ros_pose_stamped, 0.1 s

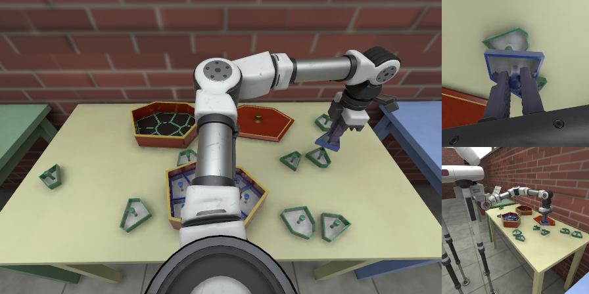R 671 -346 138, 0 0 -100, -100 6 0, 14. Base. Head 0 50. Camera 247 0 583, 65 0 -76, 0 -100 0
pose: {position: {x: 0.6712, y: -0.3461, z: 0.1380}, orientation: {x: -0.685, y: 0.729, z: -0.001, w: 0.000}}
gripper: {position: 0.0136}
base: {forward: 0.0000, left: 0.0000, turn_left: 0.000}
head: {pan: 0.001, tilt: 0.869}

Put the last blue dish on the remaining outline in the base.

pose: {position: {x: 0.6541, y: -0.2860, z: 0.1408}, orientation: {x: -0.785, y: 0.620, z: 0.002, w: -0.003}}
gripper: {position: 0.0000}
base: {forward: 0.0000, left: 0.0001, turn_left: 0.000}
